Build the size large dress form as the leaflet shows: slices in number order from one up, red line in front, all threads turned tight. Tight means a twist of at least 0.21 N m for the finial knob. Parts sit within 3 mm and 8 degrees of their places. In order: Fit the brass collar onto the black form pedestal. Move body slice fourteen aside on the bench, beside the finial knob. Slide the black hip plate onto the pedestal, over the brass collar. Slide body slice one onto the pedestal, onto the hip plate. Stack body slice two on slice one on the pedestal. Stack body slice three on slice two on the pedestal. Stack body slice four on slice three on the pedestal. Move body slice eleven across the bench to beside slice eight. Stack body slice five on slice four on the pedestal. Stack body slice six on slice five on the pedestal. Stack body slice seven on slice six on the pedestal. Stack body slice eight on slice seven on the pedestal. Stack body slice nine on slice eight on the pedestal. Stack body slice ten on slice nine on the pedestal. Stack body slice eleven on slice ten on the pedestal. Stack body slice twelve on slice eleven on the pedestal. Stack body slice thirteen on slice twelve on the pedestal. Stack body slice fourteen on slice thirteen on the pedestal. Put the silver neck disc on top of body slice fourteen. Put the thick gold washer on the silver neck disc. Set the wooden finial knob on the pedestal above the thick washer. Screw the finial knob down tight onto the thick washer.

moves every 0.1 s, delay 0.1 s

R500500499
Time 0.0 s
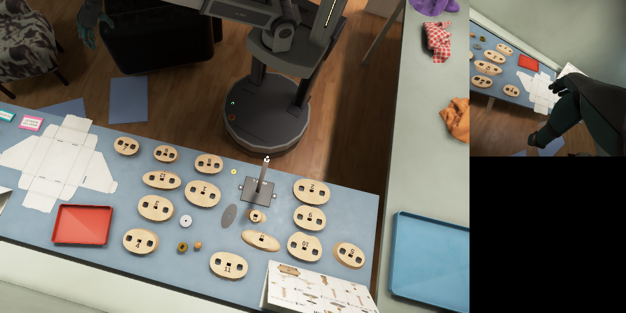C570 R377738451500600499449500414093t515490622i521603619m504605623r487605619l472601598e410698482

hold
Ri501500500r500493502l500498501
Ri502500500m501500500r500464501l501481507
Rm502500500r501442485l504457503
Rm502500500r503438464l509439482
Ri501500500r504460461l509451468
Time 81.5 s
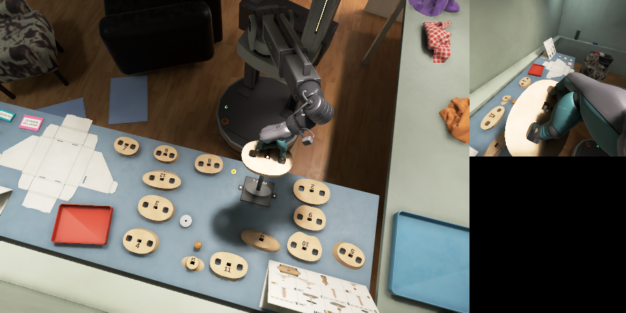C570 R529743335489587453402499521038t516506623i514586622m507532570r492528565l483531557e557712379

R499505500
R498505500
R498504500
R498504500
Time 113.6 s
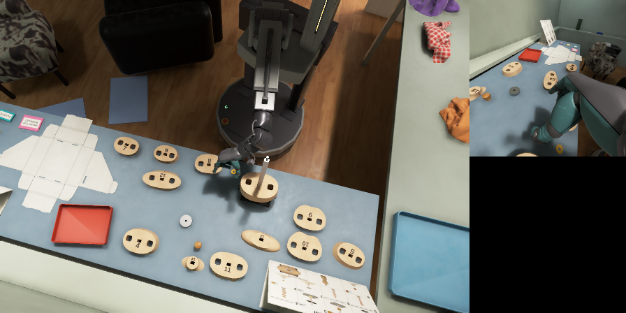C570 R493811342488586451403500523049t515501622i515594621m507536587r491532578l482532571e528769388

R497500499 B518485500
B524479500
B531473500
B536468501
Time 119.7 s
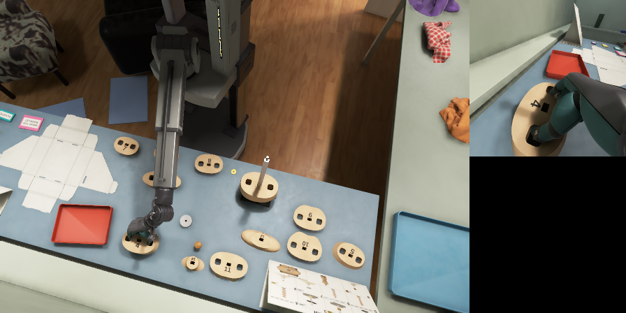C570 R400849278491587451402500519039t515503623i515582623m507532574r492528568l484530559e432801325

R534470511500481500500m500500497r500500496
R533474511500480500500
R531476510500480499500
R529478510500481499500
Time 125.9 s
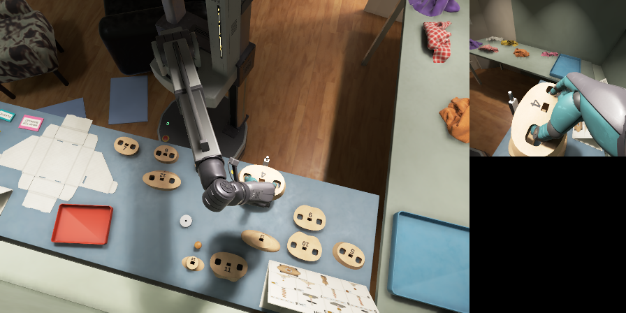C570 R525744315511587549597501478039t516503623i515582623m507533570r492529564l483531557e484711317

R499477503
R501473508500501499500
R503479517499501499500
R505488525
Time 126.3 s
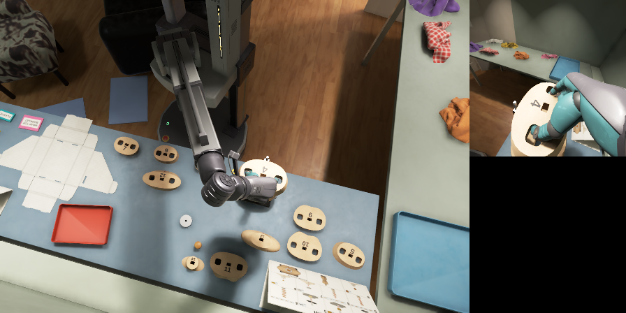C570 R526735317512587548597500477039t516503623i515582623m507533570r492529564l483531557e484703318

R506495530
R507499530
R505502527
R504504521
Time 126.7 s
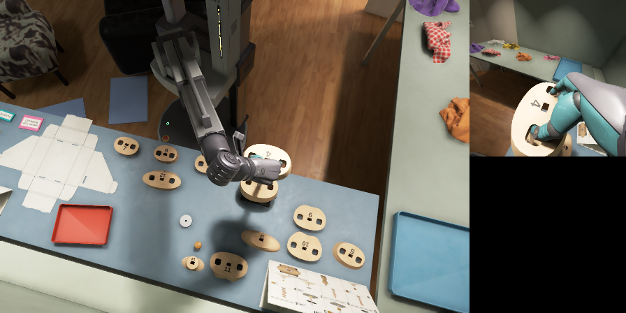C570 R529733330512587547597500477039t516503623i515582623m507533570r492529564l483531557e486701330

R502505512
R499506504
R498510500t500534494
R498513500
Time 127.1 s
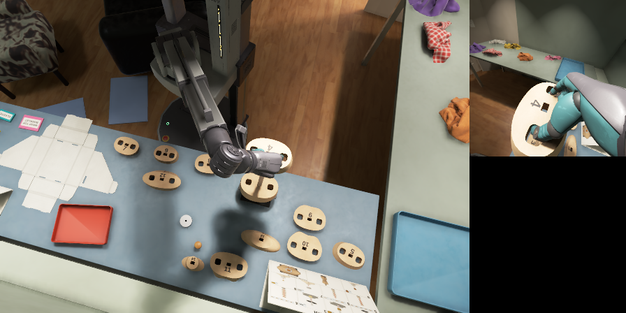C570 R530736335512587548597500477039t516503623i515582623m507533570r492529564l483531557e487704336

R498515500
R498515499
R498510499
R498504499
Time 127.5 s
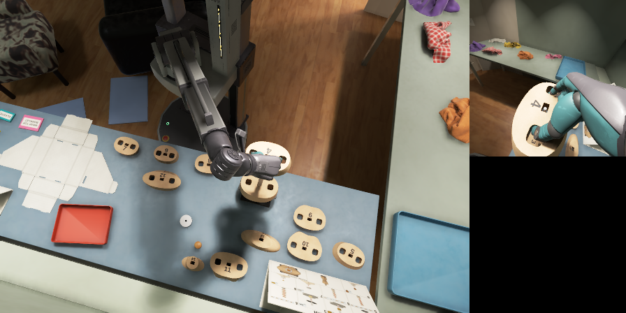C570 R530743335512587548597500477039t515503623i515582623m507533570r492529564l483531557e487709336

hold
hold
hold
R498501500500501501500
R498503500
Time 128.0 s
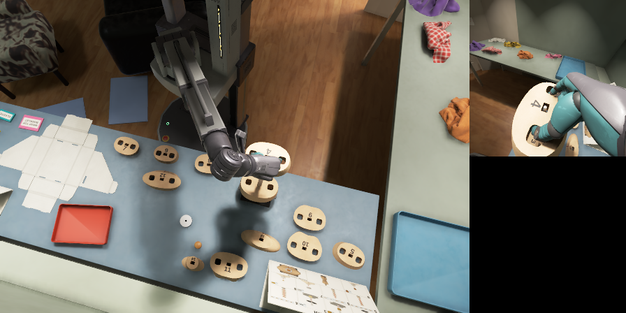C570 R530743335512587548597500477039t515503623i515582623m507533570r492529564l483531557e487710336

R498504500501501500500
R498505500t502534495
R498504500
hold
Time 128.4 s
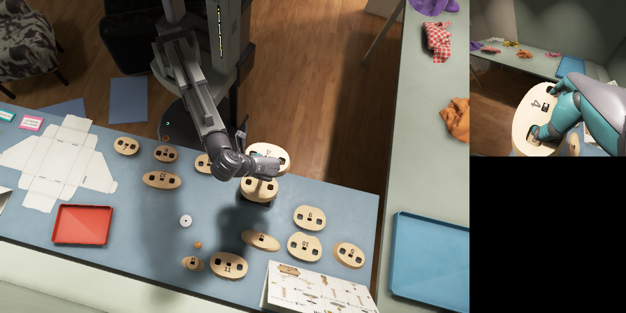C570 R530745335512587548597501475039t515503623i515582623m507533570r492529564l483531557e487712337

hold
hold
R498507499t503535494
R498516499
R498528500
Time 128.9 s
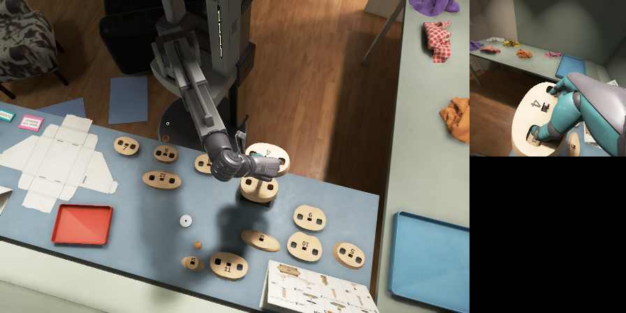C570 R530747335512587548597501475039t515503623i515582623m507533570r492529564l483531557e487714337

R498538500
R498546500
R498550499
R498551500
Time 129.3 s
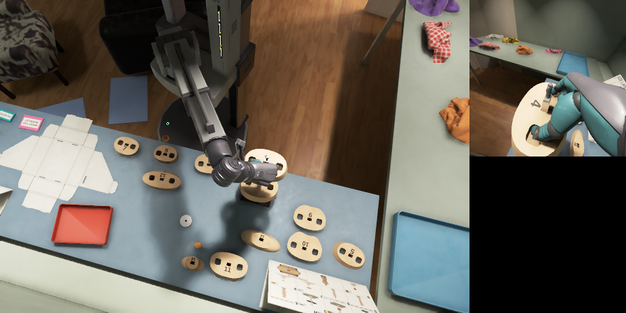C570 R530762335512587549597501475039t515503623i515582623m507533570r492529564l483531557e487727337

R498551500
R498552500
R498551500
R498551500
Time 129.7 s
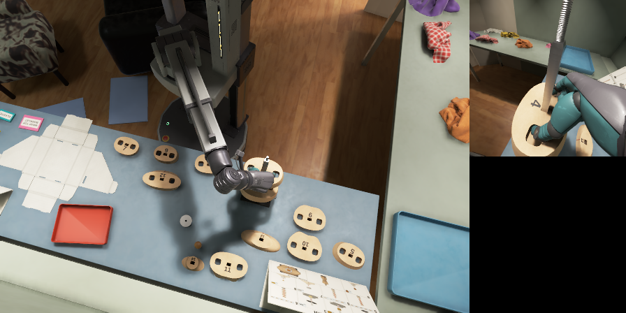C570 R530785335512586549597500475039t515503623i515582623m507533570r492529564l483531557e486747338

R499551500
R499550500
R498545500
R498538500
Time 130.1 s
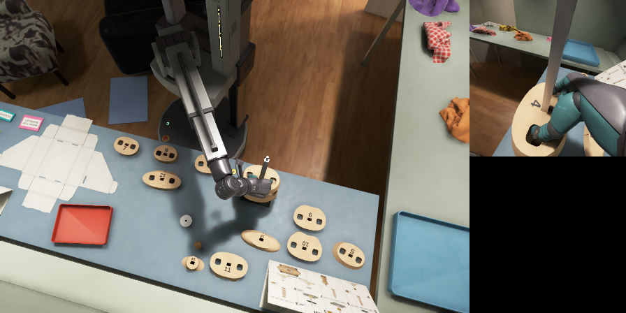C570 R530807335512586549597500475039t515503623i515582623m507533570r492529564l483531557e486765338

R498530500
R499521500
R499514500t502526497i502474497
R498507500t501509500i501491500r500500499l501500500
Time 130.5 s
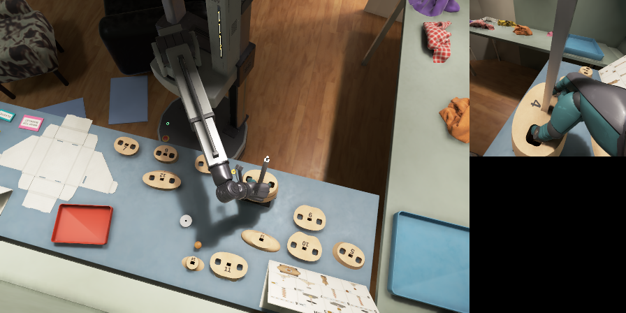C570 R530821335512587549597500475039t515503623i515582623m507533570r492529564l483531557e486777338

R498503500t500499500i500501500r500500501l500500501
Rr499500500l500500501
Rt500499500r500500499l500500501
Rt500499500i500499500r500500499l500500499
R499500499t500497500i500501500
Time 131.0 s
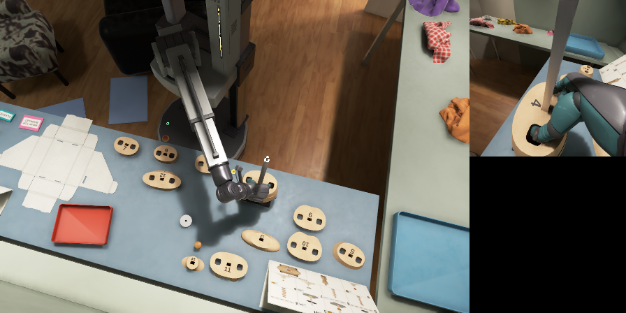C570 R530823335512587548597501475043t515501623i515586623m507533570r492529565l483531557e486778338

Rt500495499i501507499m500500505r500500503l500500504
Rt500494499i501510498m500501511r499501507
Rt499496499i501508499m500501511r499501505l500500507
Rt499499500i500502500m500503510r500501504l500501509
R499496498t500502500m499503507r500501505l500501506
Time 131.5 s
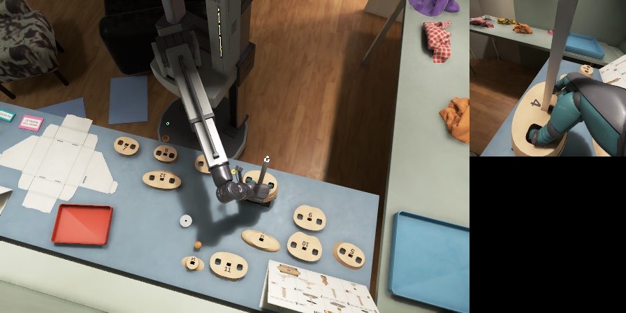C570 R530823335512587548597501475054t516496622i515595621m507533579r492529570l482531561e486778338

R498491495t500503500i499500500m499503506r500502508l500501508
R496483490t500502500i500499500r499501505l500501505
R489476487500502500500t500510501i500490502m500500499r500500501l500500502
R474472486500508501500t500502500i500499500m500500501r499500500l500501501
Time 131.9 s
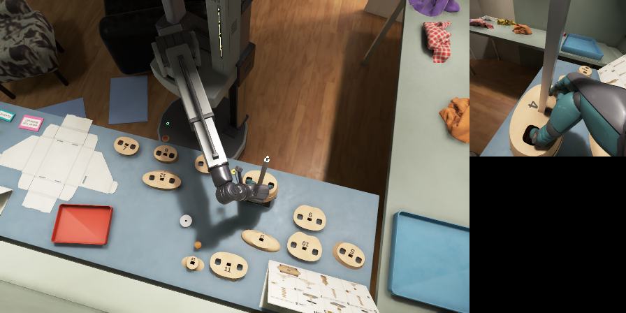C570 R530819333512587548597501475053t515498622i515595621m506536586r492531578l482532569e486775336

R460471487500513502500t500509500i500494501m500499499r500500499
R452473490501515502500t500498500i500505499m500500501r500500501
R450476491501517502500
R450477492501518502500
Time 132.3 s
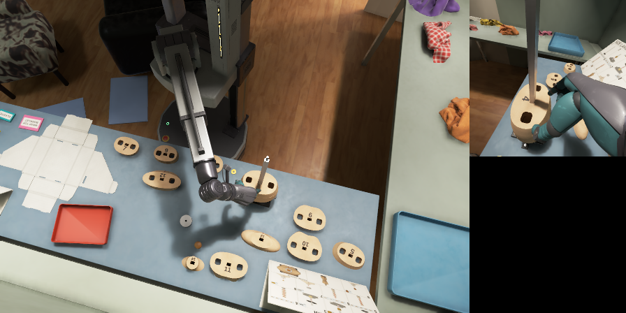C570 R515807327518587546591503459043t515505622i515589622m506536586r491531578l482532570e472765337

R451477492501519502500r500500499
R453478492501519503500r500500499
R454479492500519503500
R456478492500519503500
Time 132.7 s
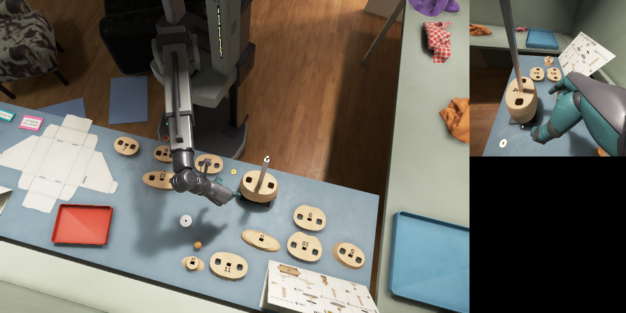C570 R495798324527587541576506436049t515501622i515594621m506536586r491531578l482533570e454756344

R458479493501519503500
R460479493501519503500
R460478492500519503500
R460478492500519502500
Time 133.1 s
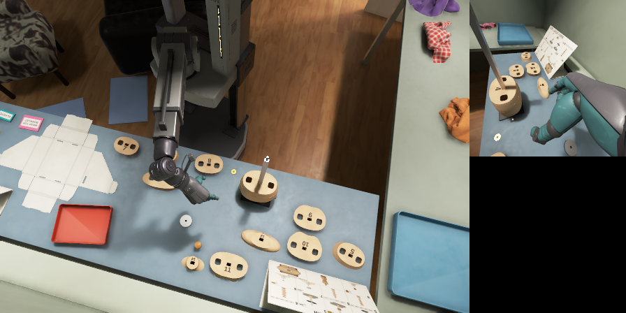C570 R477788320534588532555509417049t515501622i515594621m506536587r491531578l482533570e441747350

R461479493501519502500
R460479492501519503500
R459478492501519503500
R459477492500519503500
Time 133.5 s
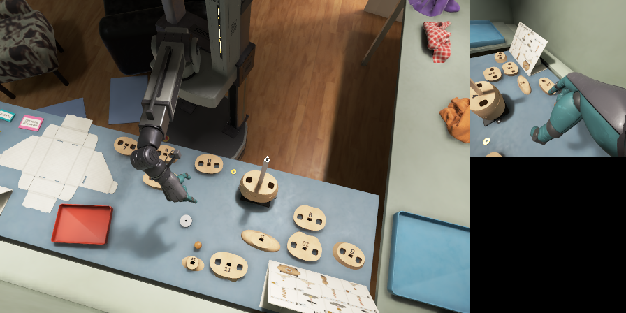C570 R461779316539589523529512405049t515501622i515594621m506536587r491531578l482533570e431739355

R460478492500519503500
R458478492501519503500
R456477492501519503500
R454476492500519503500
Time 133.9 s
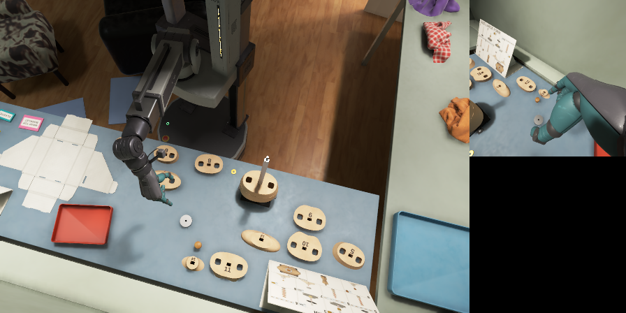C570 R444769313541591512500513401049t515501622i515594621m506536587r491531578l482533570e422730358

R453476492500519503500
R451476492500519502500
R452477492501517502500
R455478492501515502500
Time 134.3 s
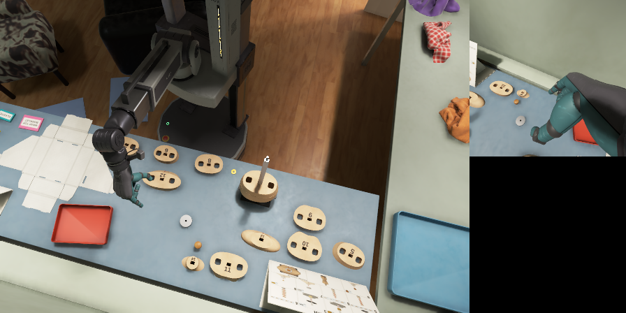C570 R424759309540592501472513405049t515501622i515594621m506536587r491531578l482533570e413721359

R462482493500512502500
R472487494500508502500
R483491496500504501500
R492496498
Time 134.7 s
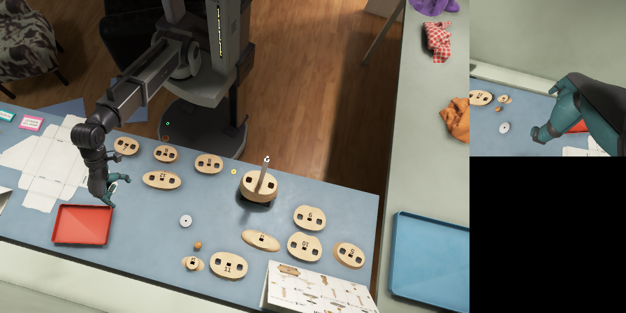C570 R408751306537593495456513411049t515501622i515594621m506536587r491531578l482533570e405713357

hold
hold
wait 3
R499501500
hold
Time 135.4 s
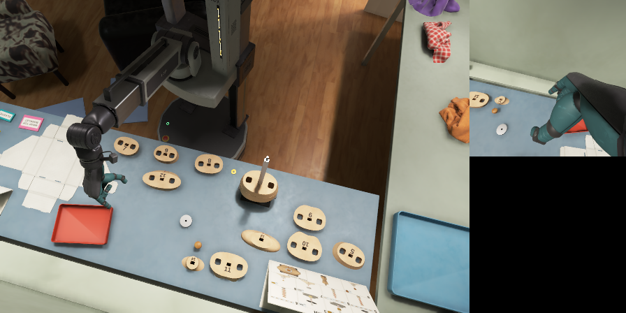C570 R406750305537593494455513412049t515501622i515594621m506536587r491531578l482533570e404712356

hold
R498497498
R498494496
R497488493
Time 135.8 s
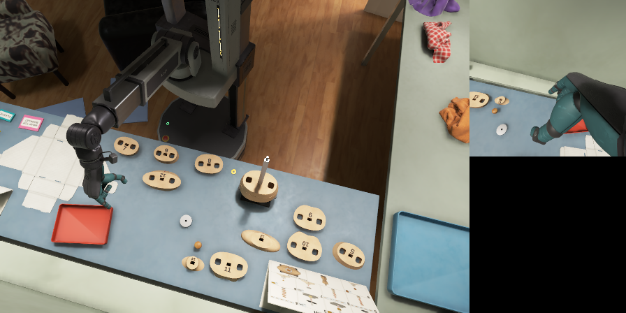C570 R406750305537593494455513412049t515501622i515594621m506536587r491531578l482533570e404712356

R495483488
R490484476497500501500
R485490465493500502500
R483501459490500502500
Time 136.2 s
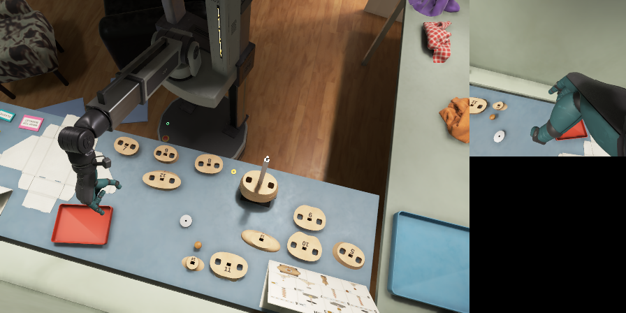C570 R404744297536593492455510411049t515501622i515594621m506536587r491531578l482533570e402707351

R482512457488500503500
R482519457486500504500
R483522458484500504500
R483524459484500503500
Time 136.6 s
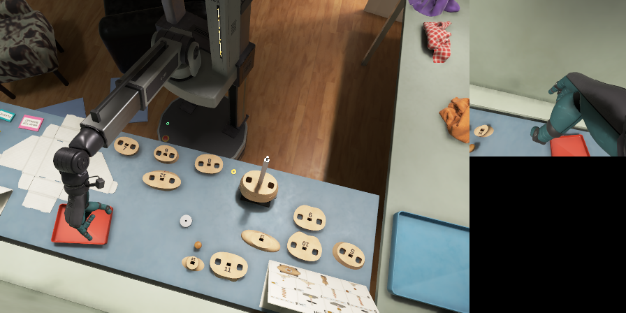C570 R397749278532592476455492411049t515501622i515594621m506536587r491531578l482533570e397714340

R483524459483500504500
R482523459482501504500
R481522459482501504500
R480521458482500504500
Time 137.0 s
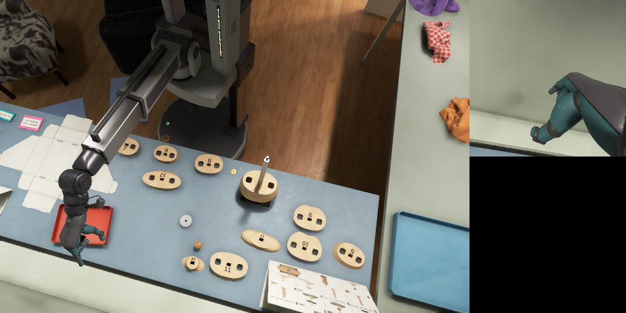C570 R390758259528585455456469415049t515501622i515594621m506536587r491531578l482533570e393729331

R479520457482500504500
R478518458483500504500
R478517459484500504500
R479517463486501503500
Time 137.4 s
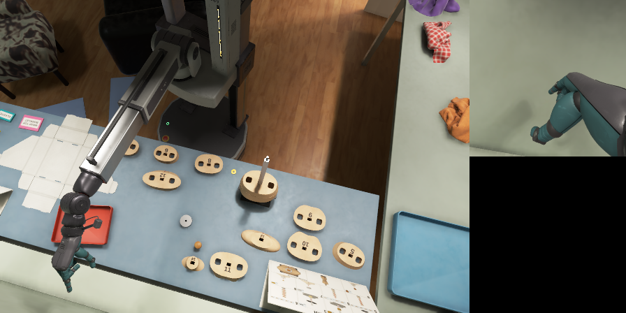C570 R382766240523573436460447425049t515501622i515594621m506536587r491531578l482533570e386746319

R481518470489501502500
R487517480492501502500
R492515488495501501500
R496509495497500500500
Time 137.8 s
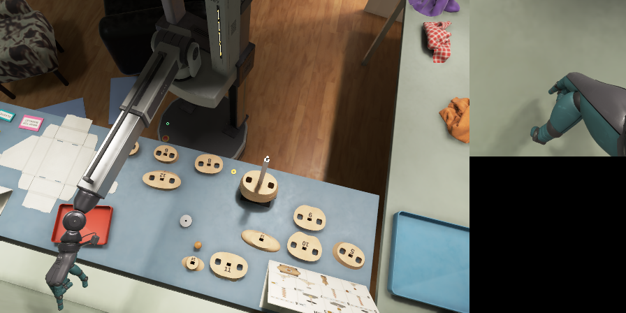C570 R375773228521564426461436434049t515501622i515594621m506536587r491531578l482533570e380759308

R497504499
hold
R499500500
hold
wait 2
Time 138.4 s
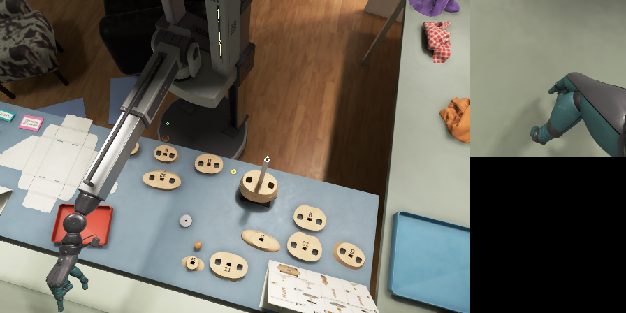C570 R375775227521563425461435435049t515501622i515594621m506536587r491531578l482533570e380763307

hold
R499499501
hold
R499499501
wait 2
R506502504500499502500
R514506508500497503500
R526513511501494505500
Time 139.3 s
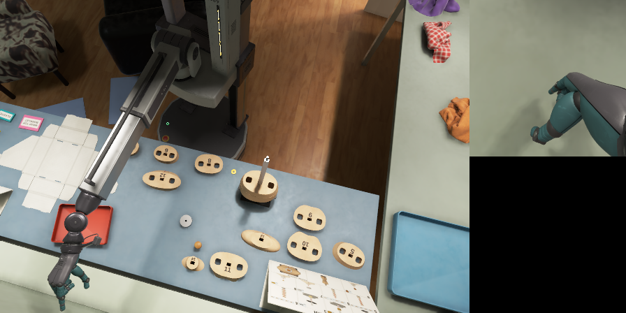C570 R377775228521563425463434434049t515501622i515594621m506536587r491531578l482533570e380763307

R536518512502491507500
R543522512503489509500
R545524511503488511500
R546525509503486512500
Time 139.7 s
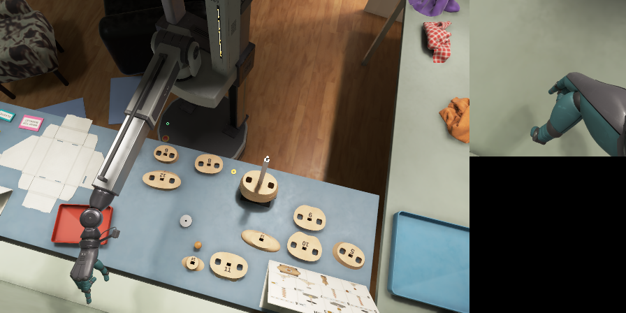C570 R393784233522568430480433429049t515501622i515594621m506536587r491531578l482533570e389768312

R544526508503486512500
R542525507503486512500
R541524507503485512500
R539524507504485512500
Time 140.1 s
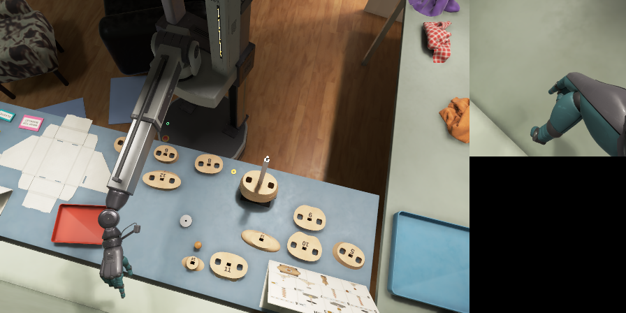C570 R412795237522574437508434425049t515501622i515594621m506536587r491531578l482533570e399774313

R538524507504486512500
R537523507503486512500
R536522507503485512500
R536522507504485512500
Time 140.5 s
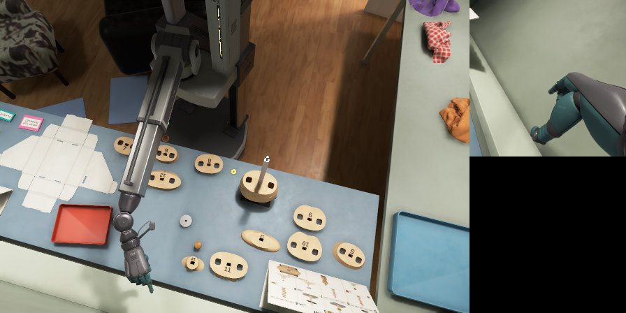C570 R429806240520581445535442427049t515501622i515594621m506536587r491531578l482533570e409778312

R537522508504486512500
R537522508504486512500
R537522509503486512500
R538522509503486512500
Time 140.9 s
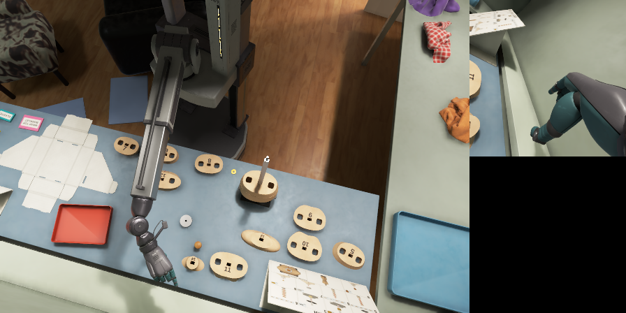C570 R446816244515587453560454434049t515501622i515594621m506536587r491531578l482533570e419781309

R539521509503486512500
R541521510504486512500
R541521511504486512500
R544521511503486512500
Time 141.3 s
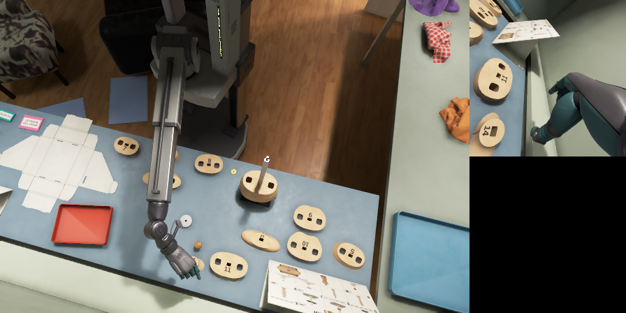C570 R463826249508591460579470447049t515501622i515594621m506536587r491531578l482533570e432784306

R546522511503486512500
R547523512503486512500
R546523511503487511500
R544523510503489509500
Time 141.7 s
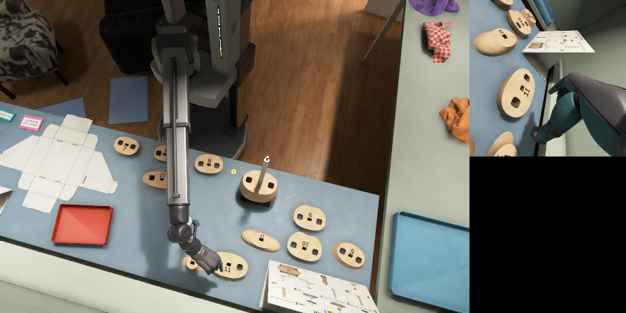C570 R483836254499593464593488465049t515501622i515594621m506536587r491531578l482533570e450787304

R538522508503491507500
R527520506502493505500
R516516503501495504500
R506510500
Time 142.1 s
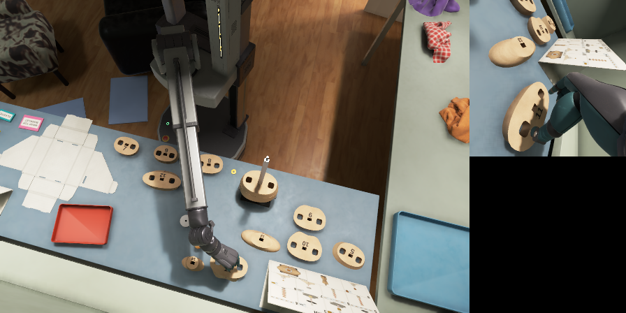C570 R497845257493594466597499476049t515501622i515594621m506536587r491531578l482533570e466792302

hold
R499500500
hold
hold
hold
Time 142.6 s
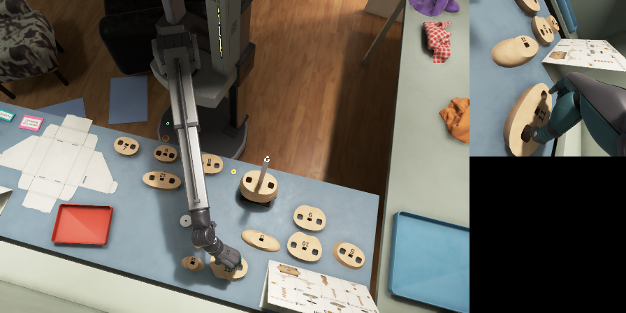C570 R498847257492594466597500477049t515501622i515594621m506536587r491531578l482533570e468794301

R499505498
R500511497
R499515496500499500500
R499515495
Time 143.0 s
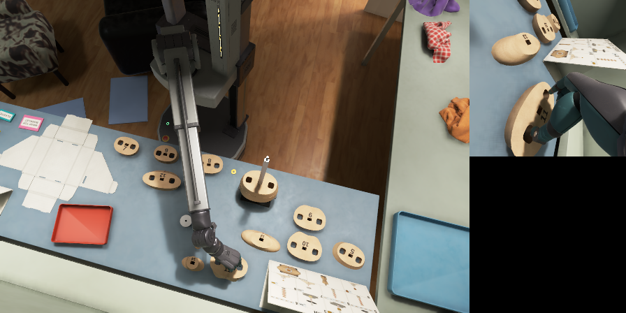C570 R498850256492594466597500477049t515501622i515594621m506536587r491531578l482533570e468796300

R498514495
R498511496
R498509497t500504500i500497501
R498508497t500508499i500494501
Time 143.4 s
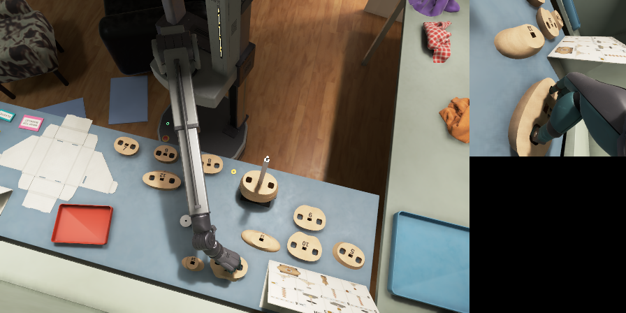C570 R498856254493594466598500478049t515501622i515594621m506536587r491531578l482533570e468801298

Rt500510499i500491501
Rt500504500i500490501
Rt500509500m500500499r500500498l501500499
Rt501522499i501480501m500498496r500499496l501499497
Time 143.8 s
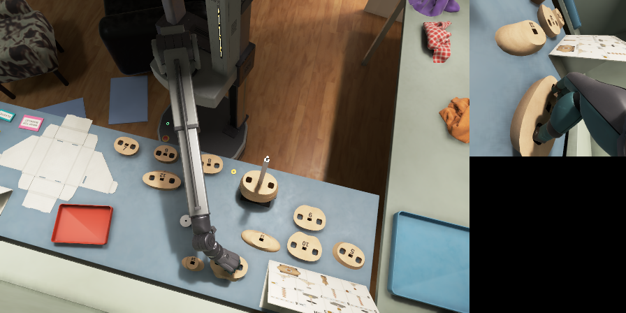C570 R498858254493594466598500478042t515505622i515588622m506536587r491531578l482533570e468803297

R499500500t502534495i502471499l501499496
Rm501498496r500499496l502499496
Rt503537493i502468498m501498496r500499496l502500496
Rm501499496r500499496l501500496
R499499500t504535493m500499496r500499496l501499496
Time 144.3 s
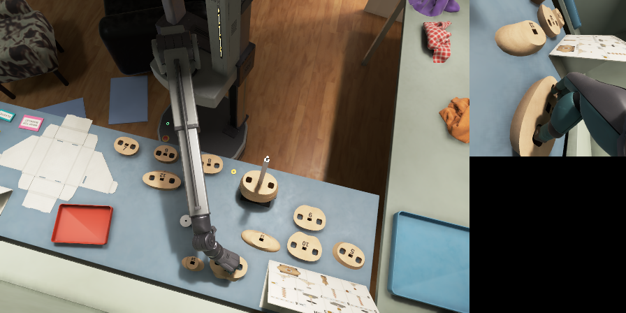C570 R498858254492594466598500478040t514505622i515586623m507534581r492530574l483531565e468803297

R499494500t504536493m500499496r500499496l500499496
R499486500i503471498m500499496r500499496l500500496
R499476500500502499500m500499496r500499496l500500497
R498470502500505500500m500499496r500499496l500500497
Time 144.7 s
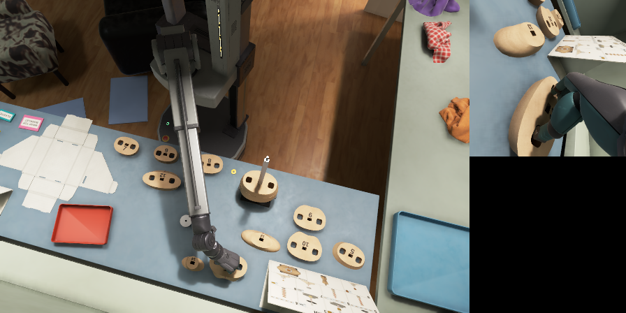C570 R498855254492594466598500478040t515504623i515584623m507532576r492529569l483531560e468801298

R495475509500511500500m500500496r500500496
R493483516500516500500
R492489519500518501500
R491492519500519501500m500501498r500501497
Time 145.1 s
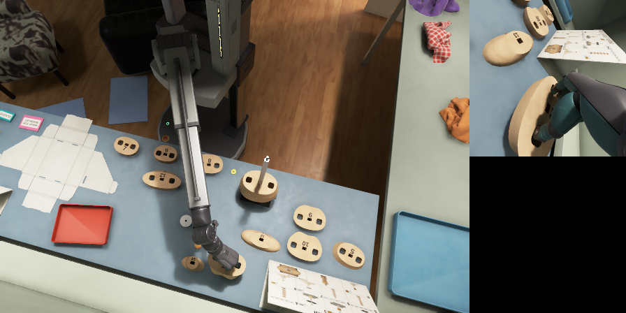C570 R496845257488594468593500463039t515504623i516585623m507532572r492528565l483531557e469792305

R491495518500520501500
R492497518500519501500
R492498518499519501500
R492498517499519501500
